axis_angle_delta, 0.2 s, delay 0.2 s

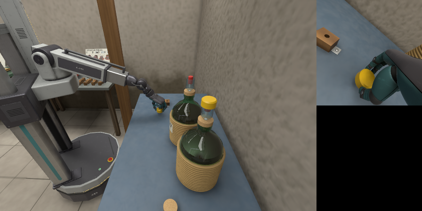R 621 -330 45, 0 0 -100, 80 -60 0, 39, tips 15 20 122, 24 75 123, 6 73 123, -8 28 67, -16 31 58. Base. Camera 240 -1096 623, 37 76 -54, 89 -45 -3

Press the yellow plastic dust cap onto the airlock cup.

position: 0.2 -5.3 8.5; rotation: 0.12 -0.03 -0.99 1.0; gripper: 2.4; thumb: 0.1 2.2 -0.6; index: -0.1 -1.0 -0.1; middle: 0.0 -1.3 -0.4; ring: 0.0 0.0 -0.4; little: 0.0 0.0 -0.1
base: 0.0 0.0 0.0
